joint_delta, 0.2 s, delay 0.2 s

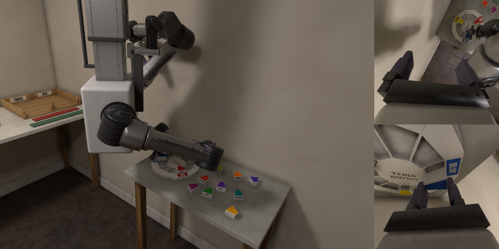R joints 70 -1 -108 126 -137 77 60, 216 132 843, 11 38 -92, -96 29 0, 44. L joints 134 -14 43 137 40 111 -164, 130 374 1298, 50 -4 -87, -39 -90 -18, 94. Torso joints 466. Base. Camera 181 -1030 1534, 12 91 -41, 99 -11 5

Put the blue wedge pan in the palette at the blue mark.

R485503481487477489502490 L500500500499500501501500 T499 B500500500
